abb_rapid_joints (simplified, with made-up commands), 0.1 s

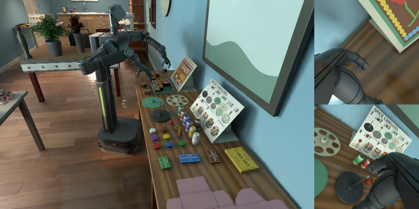R joints 126 104 -114 134 -108 72 -148, 392 -378 289, 0 0 -100, 100 0 0, 81, tips 13 -10 103, 18 89 104, 3 90 105, -11 90 102, -24 88 86. L joints 80 76 -103 105 61 -55 59, 472 387 107, -23 -9 -97, -92 -31 25, 60, tips 12 -3 104, 20 -76 105, 6 -76 105, -8 -34 56, -18 -33 50. Torso joints 774. Base. Camera 671 -1563 806, -12 84 -53, 99 16 2
T_ROB_R: MoveAbsJ [126.4,104.3,-114.5,133.7,-107.8,71.9,-147.9], v10, fine, tool0;
T_ROB_R: g_MoveTo 80.6;
T_ROB_R: Set_thumb [12.6,-10.4,103.3];
T_ROB_R: Set_index [17.7,89.0,104.3];
T_ROB_R: Set_middle [3.3,89.6,105.3];
T_ROB_R: Set_ring [-10.5,89.9,102.2];
T_ROB_R: Set_little [-23.7,87.8,85.8];
T_ROB_L: MoveAbsJ [80.2,75.5,-102.8,104.7,61.3,-55.3,59.4], v10, fine, tool0;
T_ROB_L: g_MoveTo 59.9;
T_ROB_L: Set_thumb [12.2,-3.1,104.2];
T_ROB_L: Set_index [19.7,-75.5,105.1];
T_ROB_L: Set_middle [5.8,-75.6,105.3];
T_ROB_L: Set_ring [-8.4,-33.8,55.5];
T_ROB_L: Set_little [-18.2,-32.8,49.9];
Set_torso [774.5];
Set_base [0.0,0.0,0.0];

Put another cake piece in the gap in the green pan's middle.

T_ROB_R: MoveAbsJ [126.4,104.2,-114.5,133.7,-107.8,71.8,-147.8], v10, fine, tool0;
T_ROB_R: Set_thumb [12.5,-10.3,103.3];
T_ROB_L: MoveAbsJ [78.0,78.8,-102.1,100.3,60.0,-57.7,71.7], v300, fine, tool0;
T_ROB_L: g_MoveTo 59.6;
T_ROB_L: Set_thumb [12.2,-3.1,104.3];
T_ROB_L: Set_index [19.6,-75.7,105.1];
T_ROB_L: Set_middle [5.8,-75.0,105.3];
T_ROB_L: Set_ring [-8.4,-33.8,55.7];
T_ROB_L: Set_little [-18.1,-33.0,49.8];
Set_base [0.0,0.2,0.0];
